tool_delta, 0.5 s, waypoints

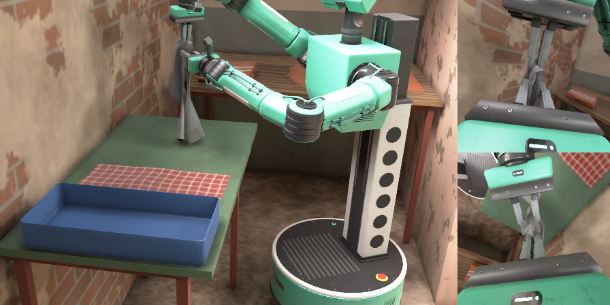R -145 358 1744, -9 99 11, -81 -1 -59, 4. L -138 398 1744, -58 -13 81, 81 0 58, 22. Base. Camera 731, 1 41 91, 100 -2 0

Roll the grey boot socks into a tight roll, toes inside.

R500500500500500500496 L500499507500500500478 B500500500
